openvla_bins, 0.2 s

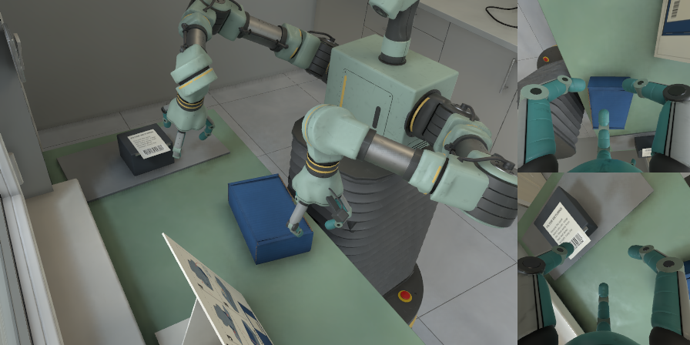R -187 -85 1178, -23 49 84, 72 67 -19, 85, tips 0 -57 147, 42 24 147, -41 23 147. L 103 100 954, -6 73 68, -64 49 -59, 59, tips 0 38 139, 32 -19 139, -32 -18 139. Base. Camera 839, 4 -78 -63

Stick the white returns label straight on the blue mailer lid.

100 128 136 129 135 162 119 128 132 128 123 125 128 133 125 128 128 128 128 128 128 128 107 128 128 128 128 128 128 128 128 128 128 128 128
